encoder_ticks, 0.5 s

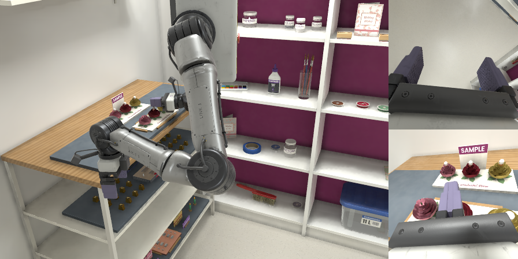R joints 16 62 -97 120 -77 -88 -57, 284 -298 102, 100 -3 -4, -3 -100 0, 0. L joints -22 44 1 133 42 -101 28, 266 363 112, 0 0 -100, 0 -100 0, 94. Torso joints 549. Base. Camera -79 1251 742, 10 -89 -45, -99 -10 -4
2225,2751,948,3408,1167,1048,1396,0,1802,2551,2063,3556,2525,899,2365,94,549,0,0,2048

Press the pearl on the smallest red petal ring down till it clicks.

2215,2737,946,3383,1159,1043,1408,0,1799,2552,2066,3557,2526,900,2364,94,548,0,0,2048
